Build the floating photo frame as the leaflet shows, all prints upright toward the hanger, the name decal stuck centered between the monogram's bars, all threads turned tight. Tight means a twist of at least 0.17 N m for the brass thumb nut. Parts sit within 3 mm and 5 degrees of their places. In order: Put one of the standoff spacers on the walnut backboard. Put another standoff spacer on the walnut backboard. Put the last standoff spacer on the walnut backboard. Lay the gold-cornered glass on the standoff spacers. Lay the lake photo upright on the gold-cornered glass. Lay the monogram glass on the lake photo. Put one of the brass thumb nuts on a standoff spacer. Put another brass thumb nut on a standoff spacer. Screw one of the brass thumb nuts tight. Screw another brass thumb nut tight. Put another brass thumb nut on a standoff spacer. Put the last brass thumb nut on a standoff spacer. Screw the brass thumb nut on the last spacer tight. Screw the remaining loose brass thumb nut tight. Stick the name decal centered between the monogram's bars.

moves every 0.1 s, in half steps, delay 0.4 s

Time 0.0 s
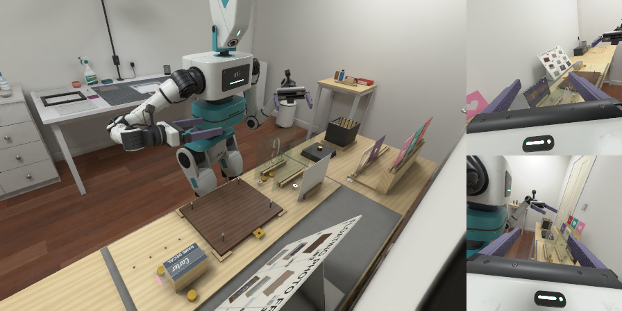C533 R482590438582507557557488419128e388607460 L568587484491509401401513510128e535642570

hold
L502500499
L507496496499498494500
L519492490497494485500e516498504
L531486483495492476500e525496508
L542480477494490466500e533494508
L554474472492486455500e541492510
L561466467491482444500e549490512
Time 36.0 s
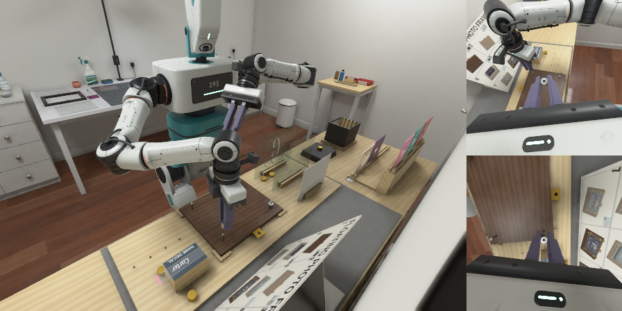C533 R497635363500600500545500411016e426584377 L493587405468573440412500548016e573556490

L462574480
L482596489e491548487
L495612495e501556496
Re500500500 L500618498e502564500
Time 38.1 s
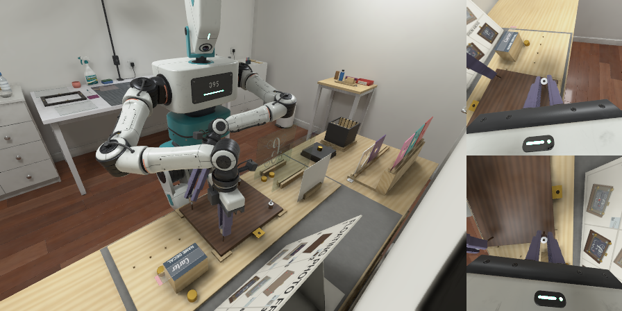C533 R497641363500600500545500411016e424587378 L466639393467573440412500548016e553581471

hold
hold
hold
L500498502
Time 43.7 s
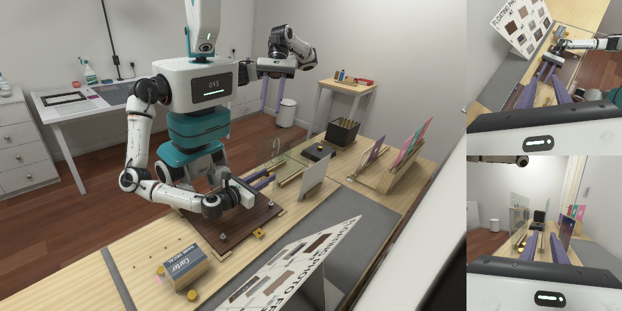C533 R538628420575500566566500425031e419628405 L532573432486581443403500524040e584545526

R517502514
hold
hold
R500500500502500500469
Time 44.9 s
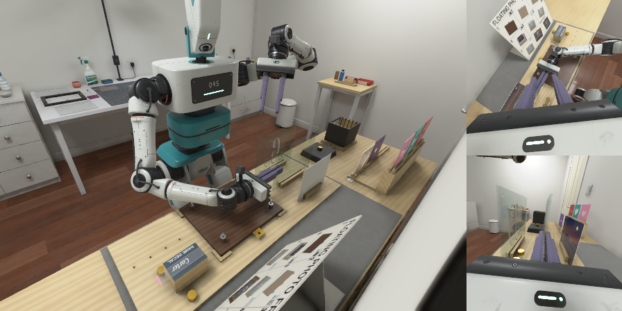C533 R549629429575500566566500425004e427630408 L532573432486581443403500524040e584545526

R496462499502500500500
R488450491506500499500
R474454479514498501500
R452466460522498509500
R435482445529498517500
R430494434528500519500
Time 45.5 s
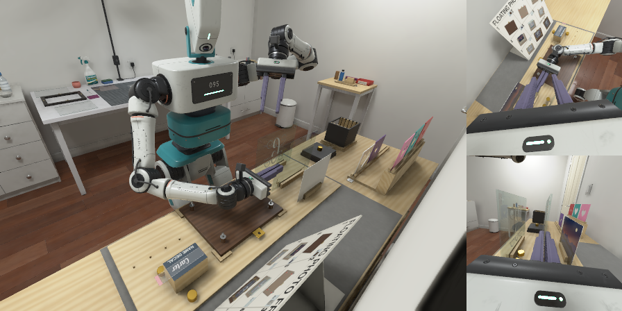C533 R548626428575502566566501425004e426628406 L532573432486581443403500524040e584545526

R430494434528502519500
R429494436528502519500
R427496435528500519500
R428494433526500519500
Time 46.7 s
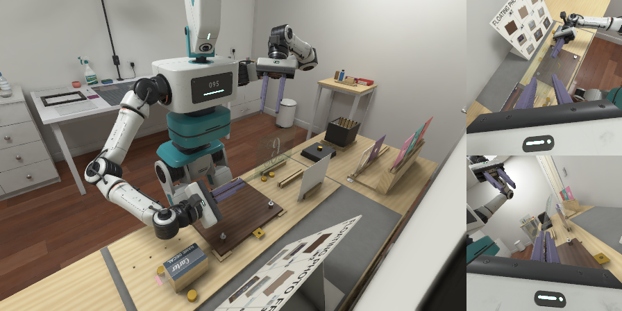C533 R508620393575502567550564442004e399613394 L532573432486581443403500524040e584545526

R463520483535504535500
R464524487536504538500
R466522488535504535500
R471518491530504530500
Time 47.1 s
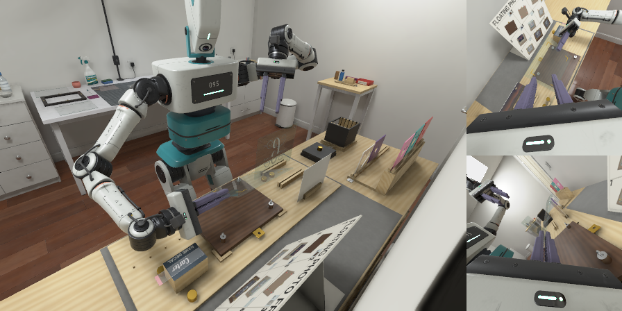C533 R497623384575506566530586458004e393608393 L532573432486581443403500524040e584545526

R479512495522502522500
R488506497512502509500
R498500500506500499500
R500496500505500495500
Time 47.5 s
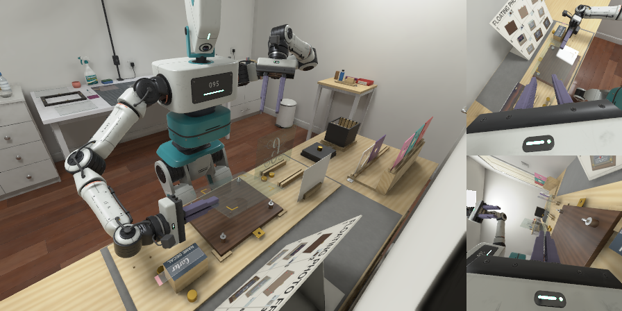C533 R489628381575513565500598481004e390603392 L532573432486581443403500524040e584545526

hold
R500496500503500495500
hold
hold
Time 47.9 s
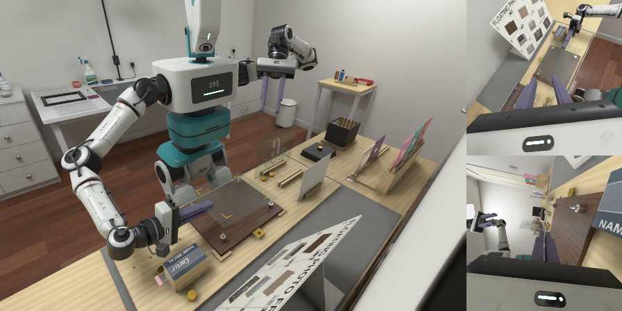C533 R486631380574515565489599490004e389602391 L532573432486581443403500524040e584545526

hold
hold
R500496502
R500494502
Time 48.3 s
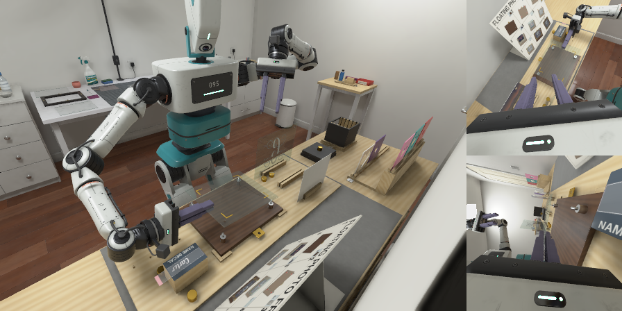C533 R486631380574514566490599491004e389602392 L532573432486581443403500524040e584545526

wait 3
R497506503503502497500
R497512503502502499500
R497508503
hold
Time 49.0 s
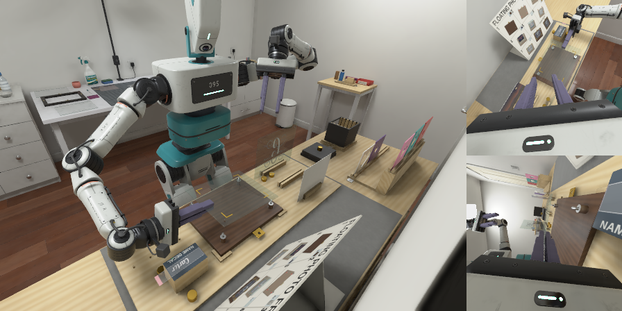C533 R486630380574514566490599491004e389602392 L532573432486581443403500524040e584545526

hold
hold
R500498500503502497500
R502500500500502498500
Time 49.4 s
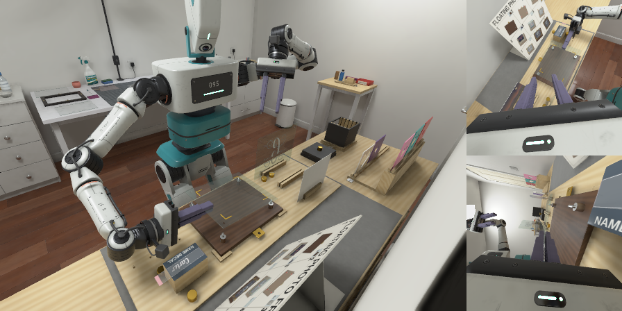C533 R485632380575515565489599491004e388602392 L532573432486581443403500524040e584545526

R501504502
R500508502503500497500
R500510500
R500510500
R500512502
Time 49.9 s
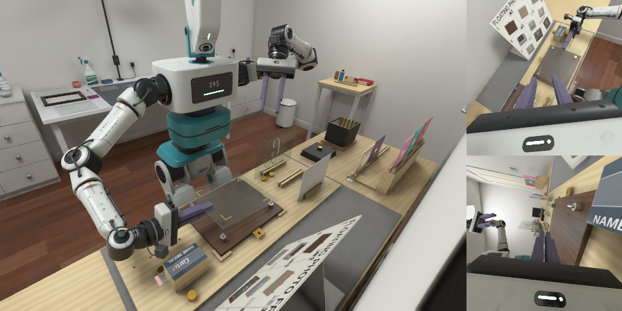C533 R486633380575515564488599490004e388602392 L532573432486581443403500524040e584545526

R500510502
R500506502
hold
hold
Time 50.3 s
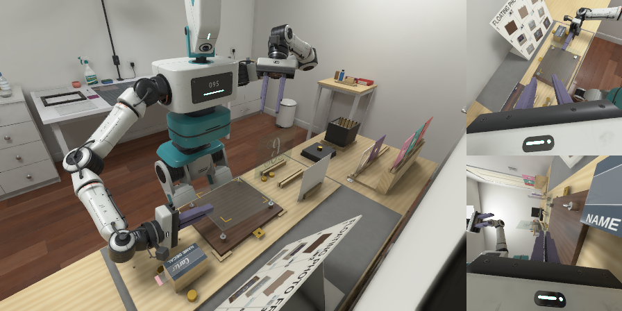C533 R486636380575515564489599490004e389604393 L532573432486581443403500524040e584545526

R502496500
R502498500500500502540
R502498500500500500540
R500500500500502498540
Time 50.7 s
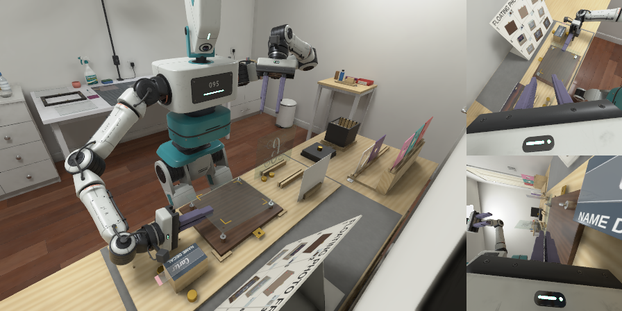C533 R485638381575515564489599490004e389604393 L532573432486581443403500524040e584545526

R500500500500502498540
R500500500500500500535
hold
R500500500500500500540
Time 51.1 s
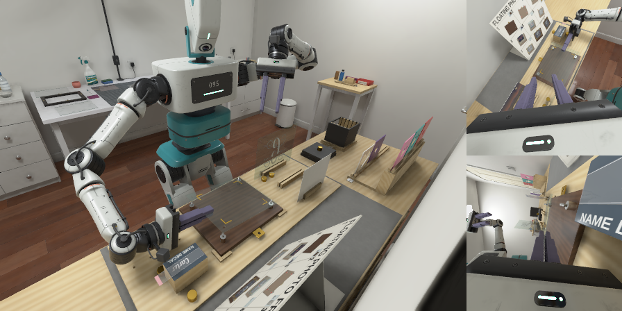C533 R485637381575516564488599490004e389604393 L532573432486581443403500524040e584545526

R501500502500500500540
R503498505500500500524
hold
hold
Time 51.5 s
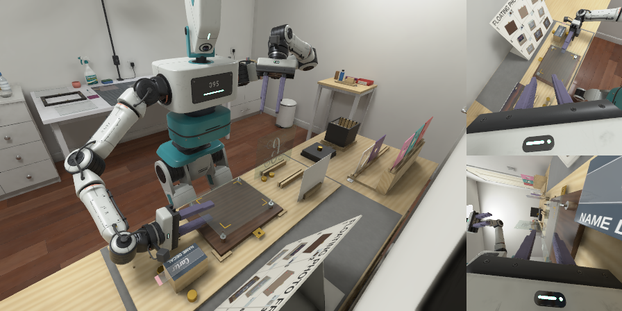C533 R486637381575515564489599490051e389604393 L532573432486581443403500524040e584545526

hold
hold
hold
hold
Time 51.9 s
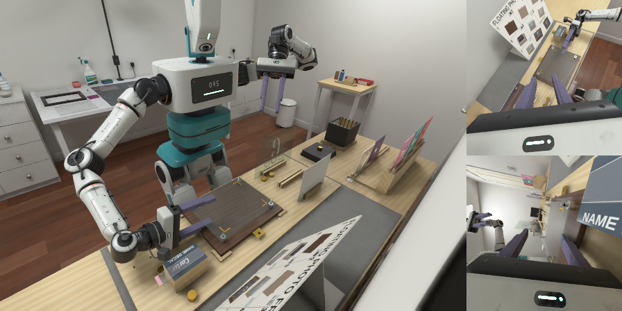C533 R486637381575515564489599490085e389604393 L532573432486581443403500524040e584545526

hold
R500502498
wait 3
R486500488
R473498477
R463494466
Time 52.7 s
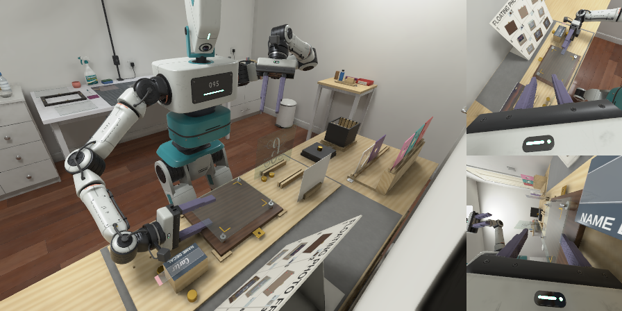C533 R486638381575515564488599490085e389604393 L532573432486581443403500524040e584545526

R463486466498500500496
R483464477495500495500
R512446495490498489481
R552444517478496478500
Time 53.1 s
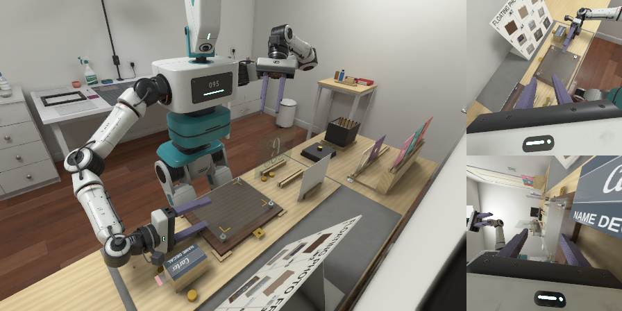C533 R482637378575515564488599490085e389604392 L532573432486581443403500524040e584545526

R583452530469496468486
R598456538464496462500
R600458538462496462487
R598462538462496462500
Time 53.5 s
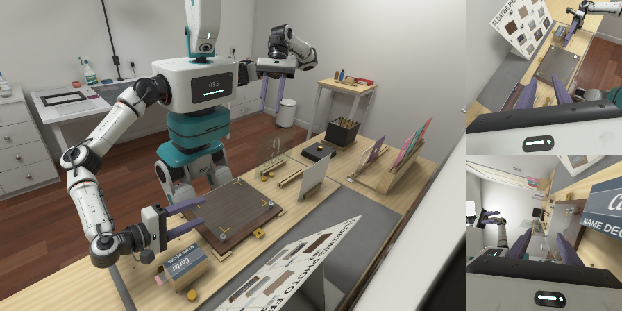C533 R481629374576515564495598484066e388601391 L532573432486581443403500524040e584545526

R598468538462496462493
R598480538464498462500
R600492538464498461500
R598508538462496462500
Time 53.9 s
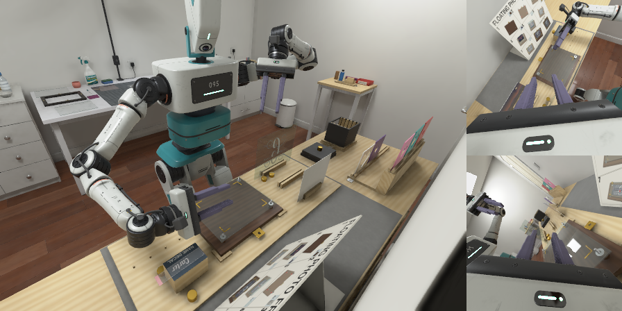C533 R502619383577511563522588458039e394605391 L532573432486581443403500524040e584545526

R598522538462496462500
R598534538464496462500
R597540540463496464497
R598540538461498464500
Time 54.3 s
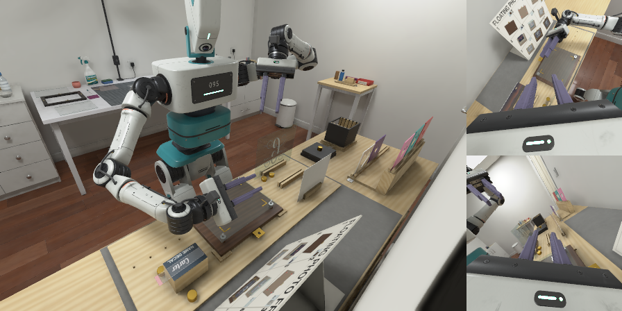C533 R524616391577506563547562437032e408613391 L532573432486581443403500524040e584545526

R592538537463498464500
R571530529472498473500
R547520519481500483500
R523512508490500491500
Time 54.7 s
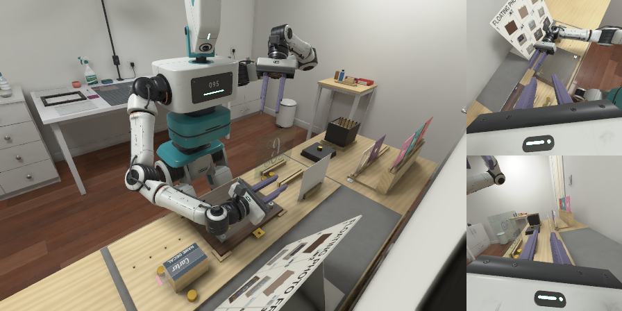C533 R546623400576502565563527427032e429619396 L532573432486581443403500524040e584545526

R508504502
hold
hold
hold
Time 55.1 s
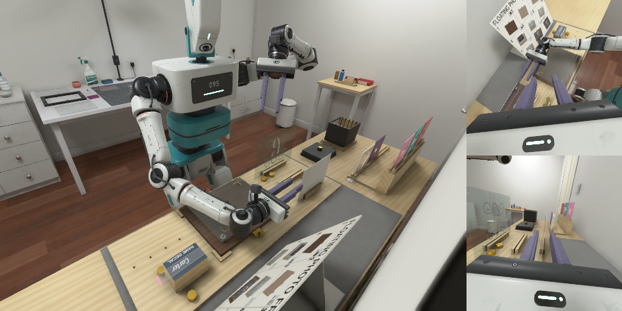C533 R559629406575499567567501425029e446619401 L532573432486581443403500524040e584545526

hold
hold
R514500510500502500500
R528502521
R534504529
